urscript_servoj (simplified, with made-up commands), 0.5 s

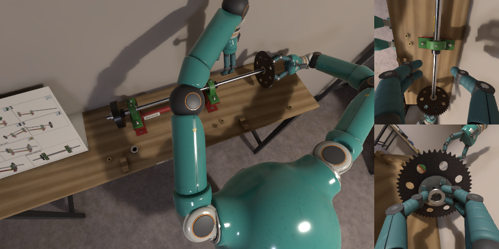R joints 112 92 -112 75 27 85 100, 543 -310 108, 11 99 3, 64 -9 76, 24, tips 0 -23 145, 12 16 145, -12 20 146. L joints 154 26 -92 45 -56 104 53, 551 -53 230, 0 -1 -100, 100 0 0, 55, tips 0 37 145, 12 -36 147, -12 -36 146. Torso joints 332. Base. Camera 100 266 841, 39 -16 -91, -35 -94 1
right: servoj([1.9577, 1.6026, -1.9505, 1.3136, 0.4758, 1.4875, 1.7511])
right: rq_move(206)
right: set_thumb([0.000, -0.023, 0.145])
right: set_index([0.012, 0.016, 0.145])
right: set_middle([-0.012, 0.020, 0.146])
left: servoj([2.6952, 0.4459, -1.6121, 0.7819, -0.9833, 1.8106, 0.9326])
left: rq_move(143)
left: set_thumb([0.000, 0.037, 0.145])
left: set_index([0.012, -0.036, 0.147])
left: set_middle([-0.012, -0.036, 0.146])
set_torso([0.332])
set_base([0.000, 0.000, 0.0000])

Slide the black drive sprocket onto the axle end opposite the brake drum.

right: servoj([1.9614, 1.6045, -1.9443, 1.3387, 0.4792, 1.4647, 1.7550])
right: rq_move(236)
right: set_thumb([0.000, 0.007, 0.131])
right: set_index([0.012, -0.003, 0.136])
right: set_middle([-0.012, -0.006, 0.134])
left: servoj([2.6956, 0.4483, -1.6118, 0.7869, -0.9830, 1.8092, 0.9349])
left: rq_move(142)
left: set_index([0.012, -0.036, 0.146])
